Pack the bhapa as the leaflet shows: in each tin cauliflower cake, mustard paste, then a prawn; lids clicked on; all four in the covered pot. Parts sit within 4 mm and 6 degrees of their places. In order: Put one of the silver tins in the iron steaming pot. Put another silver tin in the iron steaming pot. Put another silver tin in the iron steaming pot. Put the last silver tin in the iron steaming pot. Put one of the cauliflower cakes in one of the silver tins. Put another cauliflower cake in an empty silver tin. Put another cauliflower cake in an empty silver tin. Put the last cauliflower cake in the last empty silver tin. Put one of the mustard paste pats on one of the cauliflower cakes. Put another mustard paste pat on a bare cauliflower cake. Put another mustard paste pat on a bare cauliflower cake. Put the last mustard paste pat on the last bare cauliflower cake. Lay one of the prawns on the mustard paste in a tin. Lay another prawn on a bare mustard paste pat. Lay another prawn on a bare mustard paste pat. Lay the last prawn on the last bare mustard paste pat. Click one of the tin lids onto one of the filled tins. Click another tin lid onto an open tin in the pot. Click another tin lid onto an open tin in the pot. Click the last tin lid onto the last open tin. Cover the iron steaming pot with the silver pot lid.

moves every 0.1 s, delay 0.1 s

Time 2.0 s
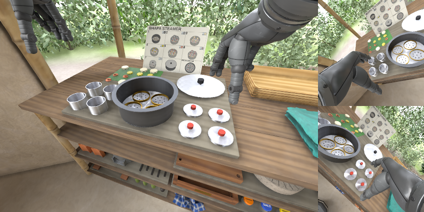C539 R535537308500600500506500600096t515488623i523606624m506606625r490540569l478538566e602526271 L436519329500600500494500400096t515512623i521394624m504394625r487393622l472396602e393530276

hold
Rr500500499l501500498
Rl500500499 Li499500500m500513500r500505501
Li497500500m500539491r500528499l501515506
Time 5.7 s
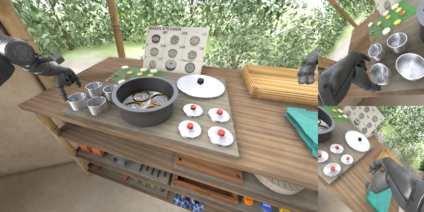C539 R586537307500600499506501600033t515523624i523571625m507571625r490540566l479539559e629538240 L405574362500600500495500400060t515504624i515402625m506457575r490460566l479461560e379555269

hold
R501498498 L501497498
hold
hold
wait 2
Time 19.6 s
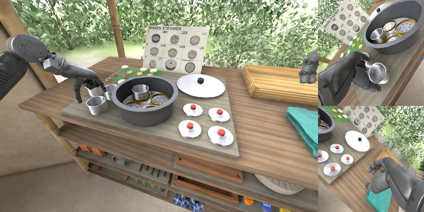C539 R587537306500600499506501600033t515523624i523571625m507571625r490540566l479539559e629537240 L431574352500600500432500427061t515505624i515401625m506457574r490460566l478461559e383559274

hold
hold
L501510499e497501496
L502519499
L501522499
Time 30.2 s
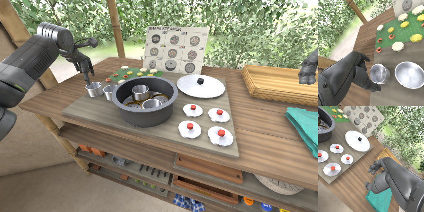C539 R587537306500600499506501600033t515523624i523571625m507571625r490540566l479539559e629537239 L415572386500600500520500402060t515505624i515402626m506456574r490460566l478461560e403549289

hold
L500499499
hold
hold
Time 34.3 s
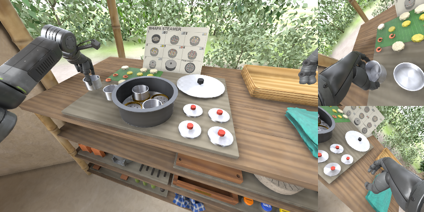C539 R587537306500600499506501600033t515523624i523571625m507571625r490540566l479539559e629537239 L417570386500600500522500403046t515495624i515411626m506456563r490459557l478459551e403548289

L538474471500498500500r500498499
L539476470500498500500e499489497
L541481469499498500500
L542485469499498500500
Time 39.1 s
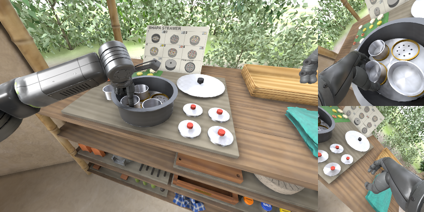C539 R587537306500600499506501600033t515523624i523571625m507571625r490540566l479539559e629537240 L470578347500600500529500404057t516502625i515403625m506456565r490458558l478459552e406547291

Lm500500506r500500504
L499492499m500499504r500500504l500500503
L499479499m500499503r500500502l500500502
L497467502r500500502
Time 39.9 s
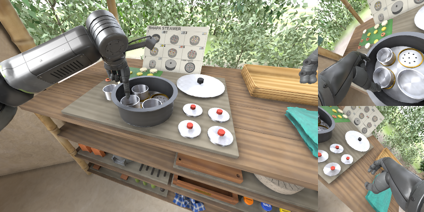C539 R587537306500600499506501600033t515523624i523571625m507571625r490540566l479539559e629537240 L465563354500600500529500404061t515505624i515402625m506456574r490459565l478461559e407540290

L459498539
L459499540
L459500540
L463506536
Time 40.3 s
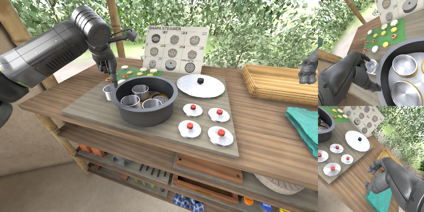C539 R587537306500600499506501600033t515523624i523571625m507571625r490540566l479539559e629537239 L449563369500600499529499404061t515505624i515402625m506456574r490460566l478460559e406541290

L470517529
L480526519
L489527509
L496519502
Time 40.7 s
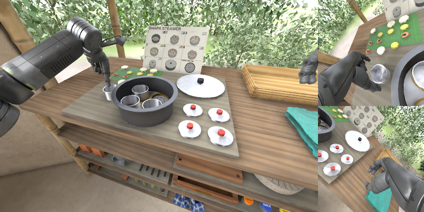C539 R587537306500600499506501600033t515523624i523571625m507571625r490540566l479539559e629537239 L440571378500600499529499404061t515505624i515402625m506456574r490460566l478460559e406546290

L500509499
hold
hold
hold
hold
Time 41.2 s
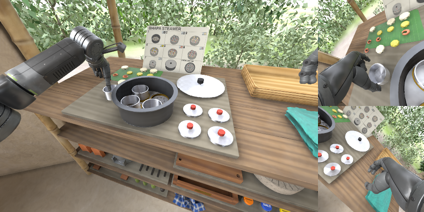C539 R587537306500600499506501600033t515523624i523571625m507571625r490540566l479539559e629537239 L440574379500600500529500404061t515505624i515402625m506456574r490460566l478460559e405547290

L500510499e499501500
L500519499500499500500
L499522499
L499516499
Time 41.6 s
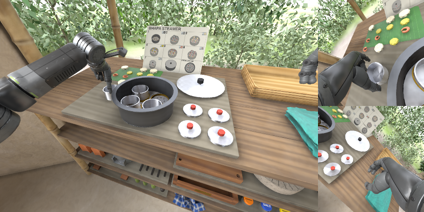C539 R587537306500600499506501600033t515523624i523571625m507571625r490540566l479539559e629537239 L440579379500600500530500405061t515505624i515402625m506456574r490460566l478460559e405548290

L499509499
hold
hold
hold
hold
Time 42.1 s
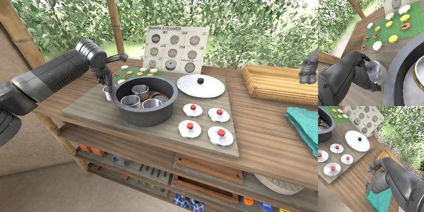C539 R587537306500600499506501600033t515523624i523571625m507571625r490540566l479539559e629537239 L440582379500600500530500405061t515505624i515402625m506456574r490460566l478460559e404550290

hold
hold
L500498499
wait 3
Lt500497500i500503500
Lt500495500i500505500
Li500505500
Lt499496500i500505500
Lt499496500i500505500
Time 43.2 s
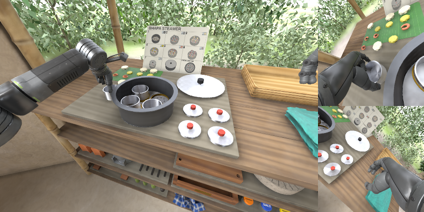C539 R587537306500600499506501600033t515523624i523571625m507571625r490540566l479539559e629537239 L440582379500600500530500405051t515499625i515409625m506456574r490460566l478460559e404550290

Lt500496500i500505500
Lt500496500i500501500
Li500504500
Lt500491500i500510500m500500498r500500498l501500498
Lt500485500i501517500m500500497r500500497
Lt500484500i501517500m500500497r500500497l501500497
Lt501482500i502518500m500500497r500500497
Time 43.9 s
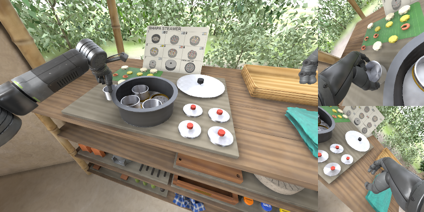C539 R587537306500600499506501600033t515523624i523571625m507571625r490540566l479539559e629537239 L440582379500600500530500405047t515496624i515412625m506456572r490460563l479460557e404550290

Lm500500497r500500497l501500498
Li501517499m500500497r500500497l500500498
Lm500500497r500500497l500500498
hold
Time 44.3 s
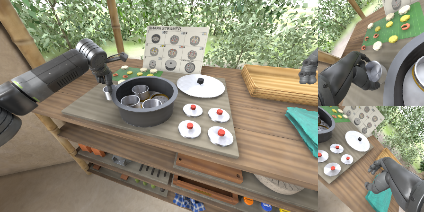C539 R587537306500600499506501600033t515523624i523571625m507571625r490540566l479539559e629537239 L440582379500600500530500405047t515496625i515412626m506456568r490460560l479460555e404550290

L500492499m500500497r500499498l500499498
L500478499
L500464499m500500497r500499498l500499498
L499456499
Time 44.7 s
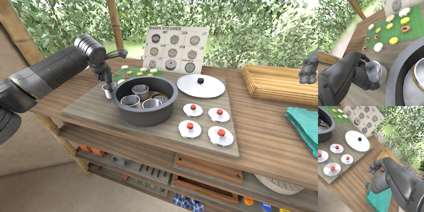C539 R587537306500600499506501600033t515523624i523571625m507571625r490540566l479539559e629537239 L440577379500600500530500405047t515496625i515412625m506456565r490459558l479459552e405549290

L500454498
L502452498m500499499r499499499l500499499
L512459495e517476502
L529471491
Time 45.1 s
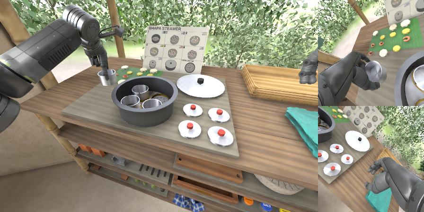C539 R587537306500600499506501600033t515523624i523571625m507571625r490540566l479539559e629537239 L442558378500600500530500405047t515496625i515412625m506455562r490458556l478458551e411538291

L544483487
L553492485
L556497484
L557499484e530493507
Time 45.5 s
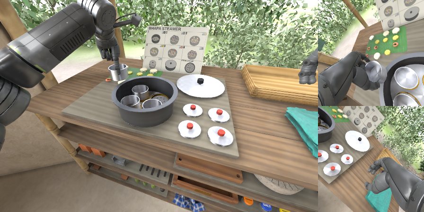C539 R587537306500600499506501600033t515523624i523571625m507571625r490540566l479539559e629537239 L459554374500600500530500405047t515496625i515412625m506455562r490458556l478458551e417535293

L555499484
L555498484
L556499483499501499500
L554499484
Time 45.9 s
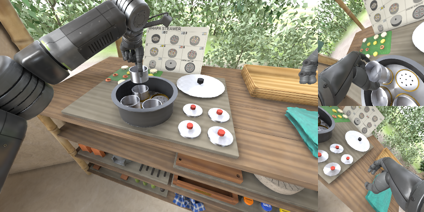C539 R587537306500600499506501600033t515523624i523571625m507571625r490540566l479539559e629537239 L484554367500600500530500405047t515496625i515412625m506455562r490458556l478458551e433533296

L546501486
L534505489
L518506494e514499500
L506503497
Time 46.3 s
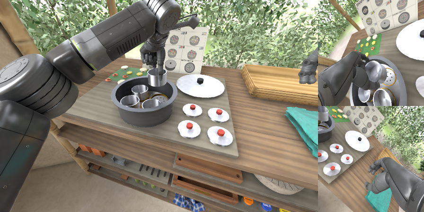C539 R586537306500600499506501600033t515523624i523571625m507571625r490540566l479539559e629537240 L499556363500600499529499404047t515496625i515412625m506455562r490458556l478458551e443532297

hold
hold
hold
hold
L499499499
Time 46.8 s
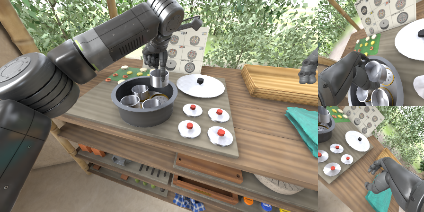C539 R586537306500600499506501600033t515523624i523571625m507571625r490540566l479539559e629537240 L499556363500600499529499404047t515496625i515412625m506455562r490458556l478458551e443532296

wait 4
L498499499
hold
hold
hold
L499512499
L499526499
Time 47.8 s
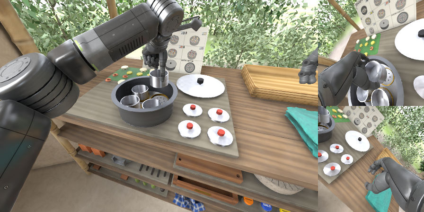C539 R586537306500600499506501600033t515523624i523571625m507571625r490540566l479539559e629537240 L499556363500600499529499404047t515496625i515412625m506455562r490458556l478458551e443533297

L499538500
L499538500
L499533499
L499524499
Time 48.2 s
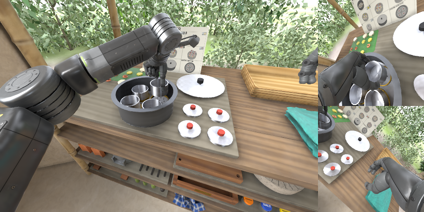C539 R586537306500600499506501600033t515523624i523571625m507571625r490540566l479539559e629537240 L499569363500600499529499404047t515496625i515412625m506455562r490458556l478458551e440539299

L499517499
L499513499
L499507499
L499501499
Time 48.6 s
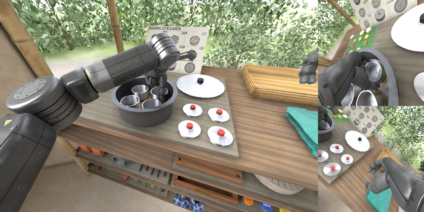C539 R586537306500600499506501600033t515523624i523571625m507571625r490540566l479539559e629537240 L499577363500600499529499404047t515496625i515412625m506455562r490458556l478458551e439544299

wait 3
Lt500491500i501509500
Lt500499500i500500501
Lt500501500i500499500
Lt500502500i500499500
Lt500502500i500499500
Lt500502500i500498500
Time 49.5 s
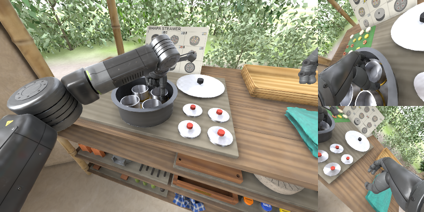C539 R586537306500600499506501600033t515523624i523571625m507571625r490540566l479539559e629537240 L499578363500600499529499404051t515499624i515410626m506455562r490458556l478458551e439545300

Lt500508500i500491500m500501504r500500503l500501503
Lt500506500m500501506r500501503
Lm500500507r500502507l501502506
Lm500500506r500501505l501501503
Lm500500505r500500504l500500503
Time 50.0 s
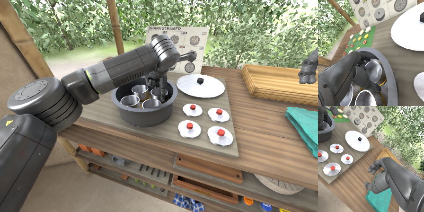C539 R586537306500600499506501600033t515523624i523571625m507571625r490540566l479539559e629537240 L499578363500600499529499404062t515505624i515401625m506456569r490460562l478460556e439545300

Lm500500504r500500502l500500502
Lm500500502r500500502
Lr500500502
Ll501500501
L499497499
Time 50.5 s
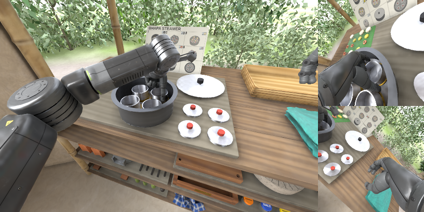C539 R586537306500600499506501600033t515523624i523571625m507571625r490540566l479539559e629537240 L499578363500600499529499404062t515505624i515401625m506456574r490460565l478460558e439545300

L499485499e503490498
L499471499l500501501e506482497
L497459500501500500500
L494458503
